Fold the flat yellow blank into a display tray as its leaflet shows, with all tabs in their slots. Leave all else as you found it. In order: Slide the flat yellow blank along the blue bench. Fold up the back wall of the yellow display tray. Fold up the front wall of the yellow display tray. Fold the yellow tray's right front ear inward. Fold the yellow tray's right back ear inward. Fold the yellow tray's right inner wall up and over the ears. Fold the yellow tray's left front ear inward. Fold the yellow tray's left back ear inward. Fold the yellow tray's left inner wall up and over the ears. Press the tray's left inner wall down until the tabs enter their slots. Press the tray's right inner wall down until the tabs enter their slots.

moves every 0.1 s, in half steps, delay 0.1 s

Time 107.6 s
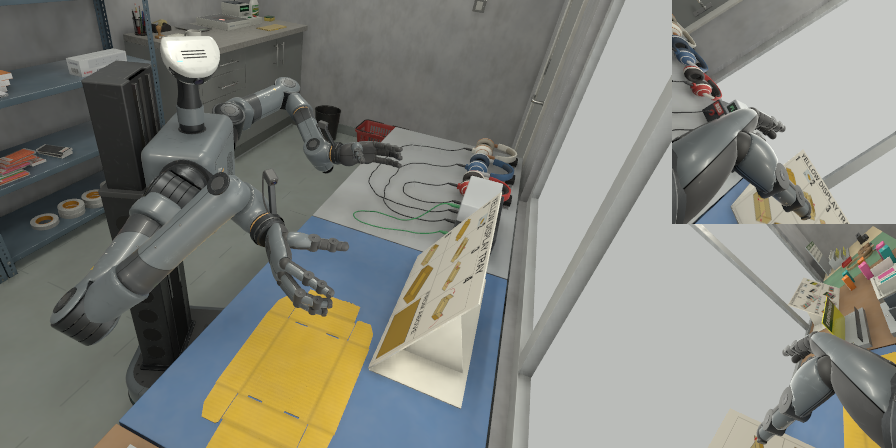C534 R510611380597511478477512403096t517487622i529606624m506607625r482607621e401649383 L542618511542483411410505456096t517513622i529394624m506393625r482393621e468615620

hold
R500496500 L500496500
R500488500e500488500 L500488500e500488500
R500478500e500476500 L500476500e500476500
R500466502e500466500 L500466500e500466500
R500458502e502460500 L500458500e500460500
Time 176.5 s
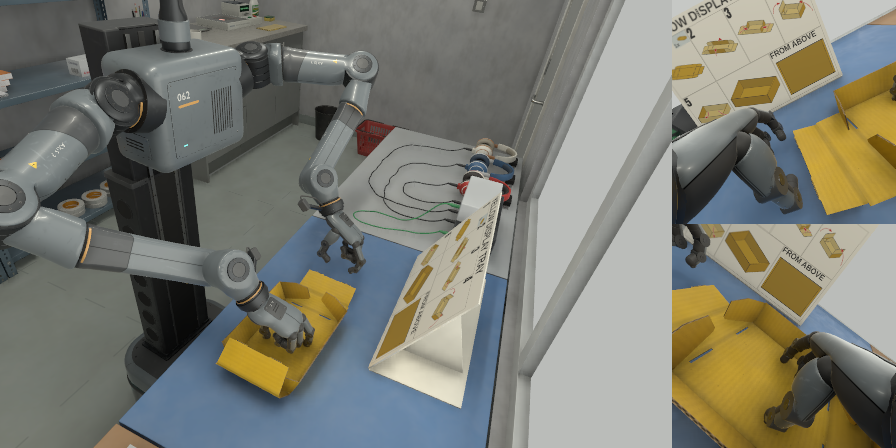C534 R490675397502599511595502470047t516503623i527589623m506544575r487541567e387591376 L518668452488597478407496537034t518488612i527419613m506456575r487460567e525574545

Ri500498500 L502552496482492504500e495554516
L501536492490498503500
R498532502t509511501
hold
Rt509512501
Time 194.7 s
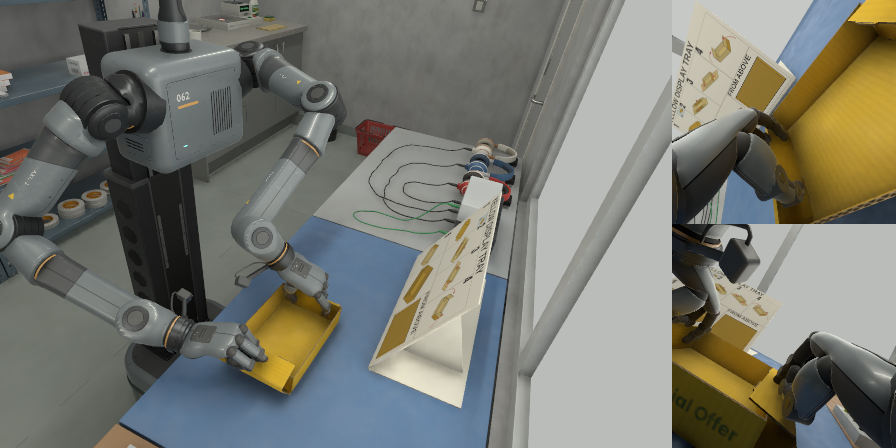C534 R481664376568573499570434474000t523544581i524549625m506544575r487540567e353630417 L502671421515595529406504535048t518499622i527413624m506457572r487460566e502580488

L503526506501500508500t499502499m500499506
L500508498497506512500t501489503
R498534496i498475486 L499494490493512513500t501486503m500498504
Ri498475486 L500486482487518513500t501485502
Ri498475486 L496484478485522513500t500489501m500499499
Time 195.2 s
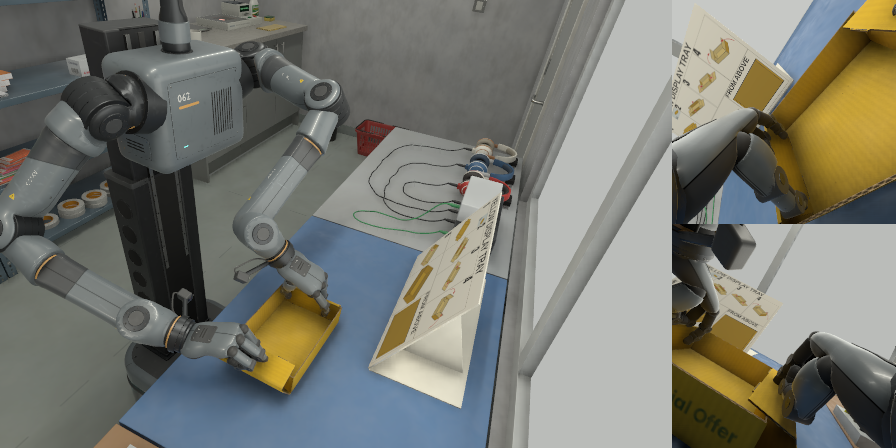C534 R481664376568573499570434474000t523544581i524548624m506544575r487540567e353630417 L501670421513596526408502539053t517503622i527411624m506456578r487460567e504578490

L494494479485526515500t500496500m500500497
L496504482487528515500t500501500m500501497e524488528
L499510484487528513500m500501498
L499510484485528513500
L497512486485528513500
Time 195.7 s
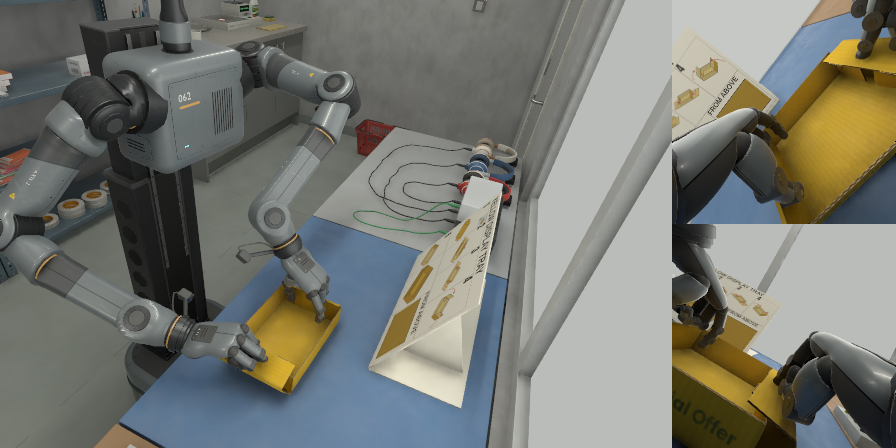C534 R481664376568573499571434474000t523544581i523547624m506544575r487540567e353630416 L499669416506599511420498560045t517495622i527411624m506456576r487460567e511575497

L497510484485528513500
L497510484485528513500
R494528495502500504500 L499516486487524511500
R495512493506500503500 L501524488491518507500
R493492489510502501500 L501530492495510506500e501522506
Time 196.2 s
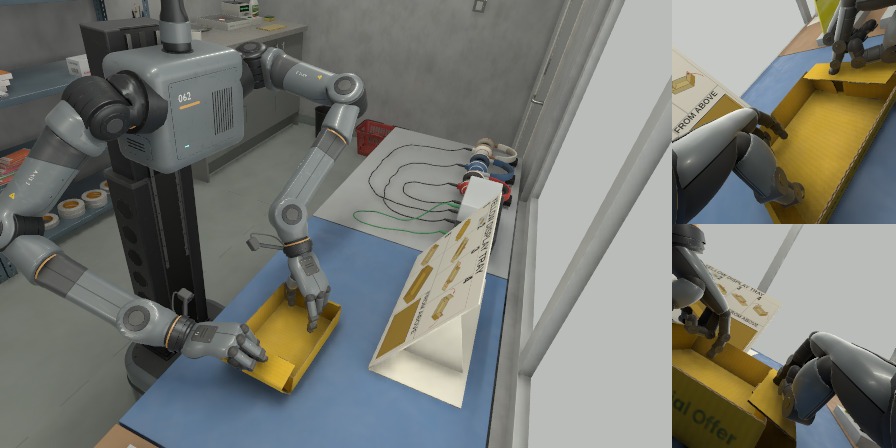C534 R481664376568573500571434474000t523544581i523547624m506544575r487540567e353630416 L498671412496600497438500578046t517496622i527411624m506456575r487460567e516578506

R489476483508502499500 L500532496e498522502
R488464473504500500500i499483488 L498528498e496522498
R487462463495500506500t501502499i500495497 Le496516498
R490474455489502513500i500505503 L500524502
R496490457484504521500i501509505 L502522502t502500500i500501500
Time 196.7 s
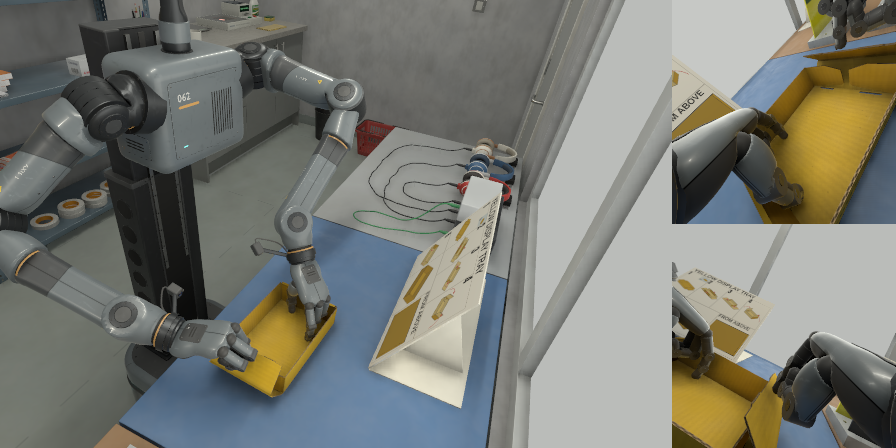C534 R478657370567574502571436471000t523542581i522534617m506544575r487540567e349622410 L498675411492600496442499581046t515496622i528410624m506456575r487460567e516581506

R497502464482504524500i501508504
R499506468482504522500
R500506474484504519500t500502499i500502501 Lt503500500
R501504486
R500502496498500504500i500501500
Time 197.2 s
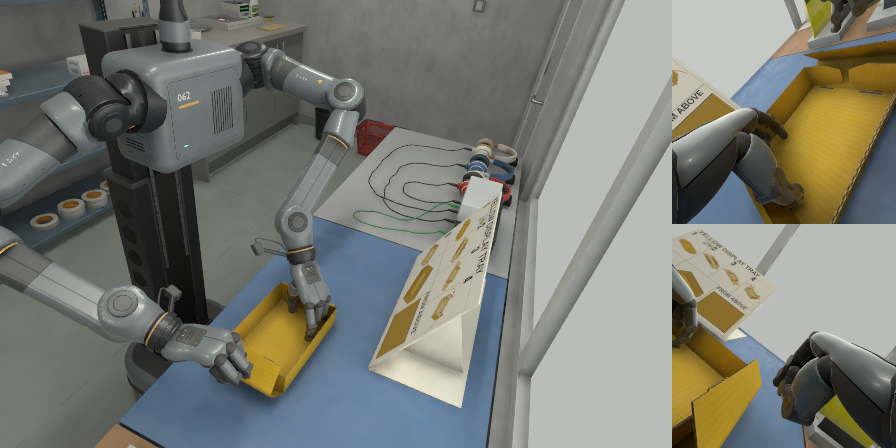C534 R476656360552584487581446477000t524543581i523546624m506544575r487540567e350609399 L498675411492600496442499581046t516496622i527411623m506456575r487460567e516581506

R500502498 L500522502i500501500
hold
Ri500501500
Lt503500501
R504506496 Lt503499501
Li500502501
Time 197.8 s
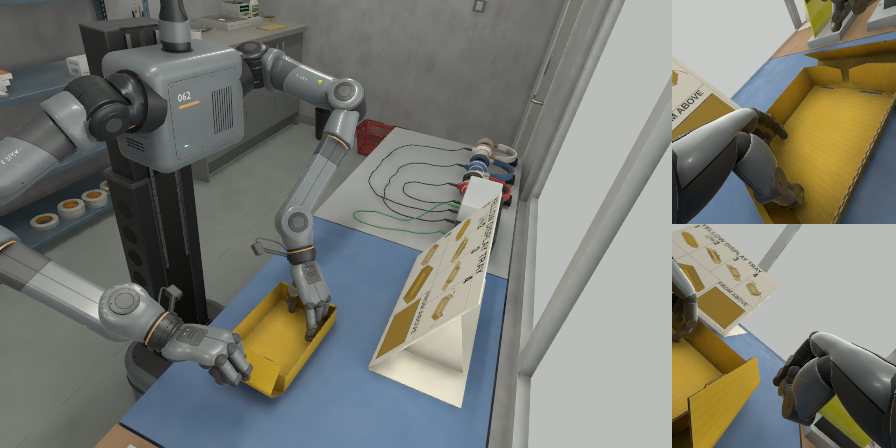C534 R475656360551585486582447478000t523543581i523547624m506544575r487540567e350608398 L498675411492600496442499581047t516497622i527411623m506456575r487460567e516581506

R504504496 Lt503499501
hold
Li500501500
Lt504499500
Rt500501504i500506502
Rt499497521i502522505
Rt496477539i504540504
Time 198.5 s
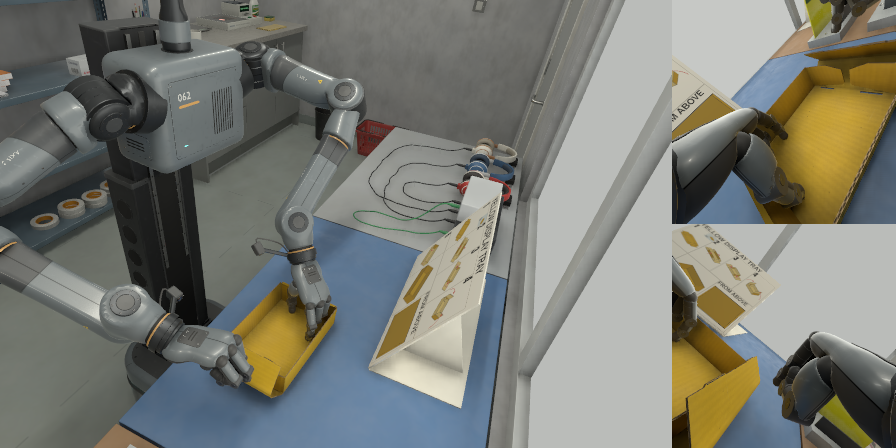C534 R476657360551585486582447478000t523543581i524548624m506544575r487540567e350609398 L498675411492600496442499581046t517497622i527411624m506456575r487460567e516581506

Rt495453538i505548499 Lt504499500i500501500
Rt495450523i504539496
Rt497462505
hold
Rt500493498
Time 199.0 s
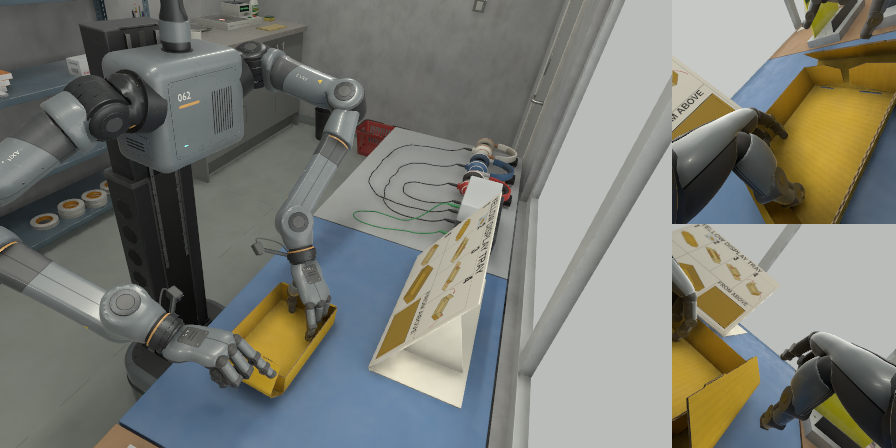C534 R476657360551585486582447478061t517494624i528600626m506544575r487540567e350609398 L498675411492600496442499581046t517496622i527411624m506456575r487460567e516581506

hold
R500504496t500502501i500498501
R498510498t500508501i499493500 L500524500
R498516500500502500500t500512501i499489500 L500526500i500502500
R498518500t500513501i499489499 L498528502t504500500
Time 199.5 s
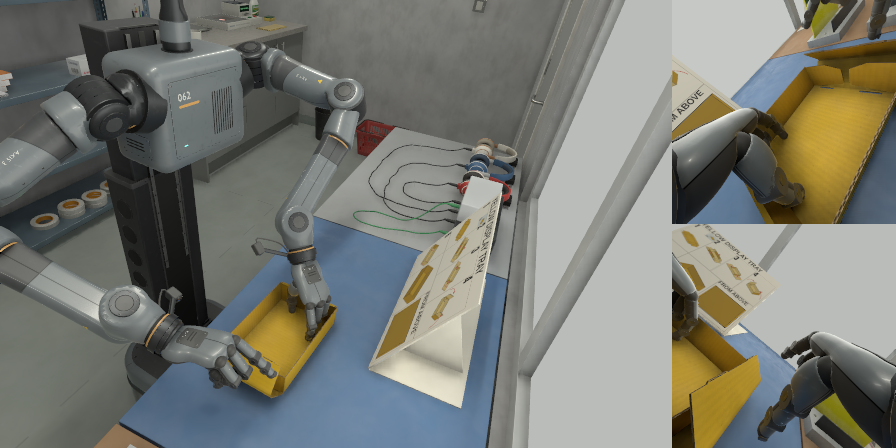C534 R475658360551585486582447478063t517491623i528598625m506544575r487540567e350609399 L498675411492600496442499581046t517497622i527411623m506456575r487460567e516581506

R496520500i499489493 Lt504499500
R496520500i499489488
R496518500502502500500t500502496i500496493
R496518500t500505492i500498494
R498520500t500508491i500500499 Lt504498500
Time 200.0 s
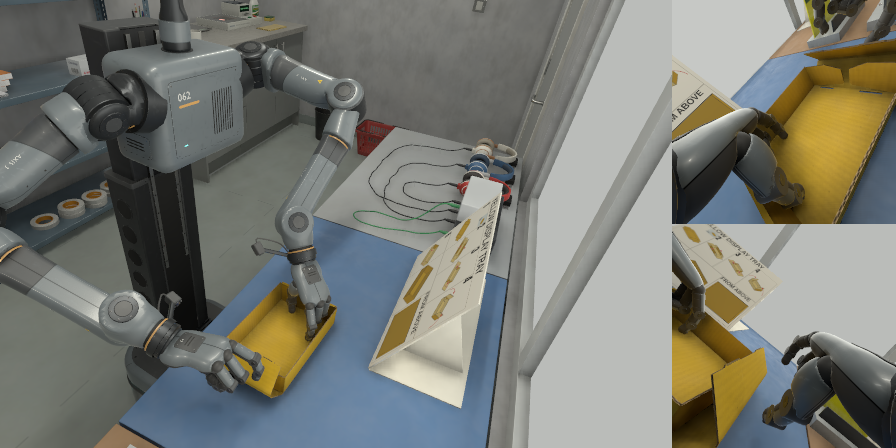C534 R474662361551585485582447476042t517504623i527582616m506544575r487540567e349613402 L498675411492600496442499581047t517497622i527411623m506456575r487460567e516581506

R498518500t500511499i499491497m500500498r500500499
R498518500500502500500t500497502i500499499m500500499r500499500
R498520502500504500500t500500496r500499500
R499520506500504500500t500503498i500498500r500500499 Lt504497501
R503518508498506498500t501516496i499488497m500500497r500500497
